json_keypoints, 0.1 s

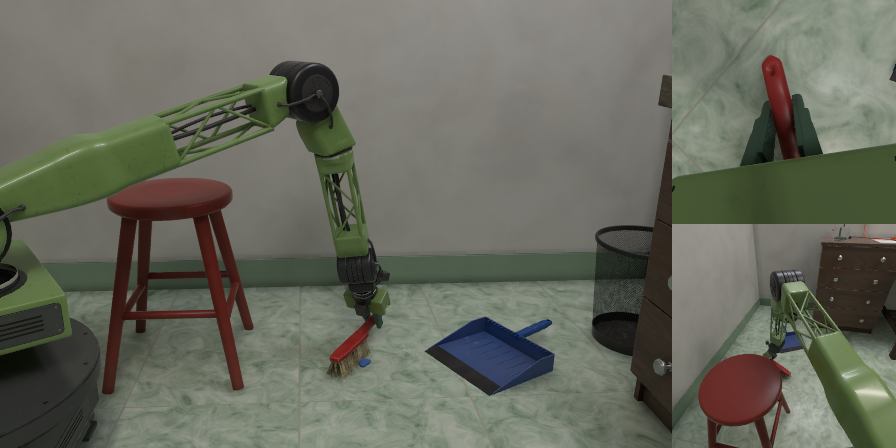R 979 16 42, 42 19 -88, 42 -91 0, 21. Base. Camera -14 -1145 824, 57 76 -31, 80 -60 0
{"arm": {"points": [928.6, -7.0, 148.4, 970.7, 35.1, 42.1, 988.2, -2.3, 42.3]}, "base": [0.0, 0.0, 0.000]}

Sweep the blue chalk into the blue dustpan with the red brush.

{"arm": {"points": [945.0, -40.8, 149.7, 991.0, -8.6, 43.2, 999.5, -26.9, 43.3]}, "base": [-0.3, -0.1, -0.001]}
